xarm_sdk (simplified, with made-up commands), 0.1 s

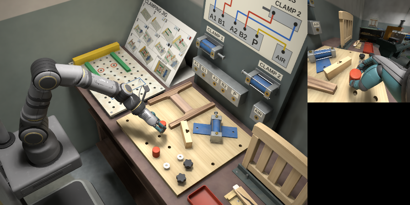R 509 -211 101, 59 -11 -80, -18 -98 0, 25, tips 13 20 104, 17 58 106, 4 57 105. Base. Camera 10 -872 1078, 40 58 -71, 82 -57 0
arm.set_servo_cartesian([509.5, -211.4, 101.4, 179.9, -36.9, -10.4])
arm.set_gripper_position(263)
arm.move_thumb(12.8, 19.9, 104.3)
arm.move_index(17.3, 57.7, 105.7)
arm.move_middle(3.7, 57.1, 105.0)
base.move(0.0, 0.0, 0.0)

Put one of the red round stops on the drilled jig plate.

arm.set_servo_cartesian([519.0, -140.3, 106.1, 180.2, -36.5, -5.0])
arm.set_gripper_position(108)
arm.move_thumb(15.2, 39.5, 98.4)
arm.move_index(16.7, 42.6, 101.5)
arm.move_middle(4.1, 51.1, 103.0)
base.move(-0.1, -0.1, 0.0)
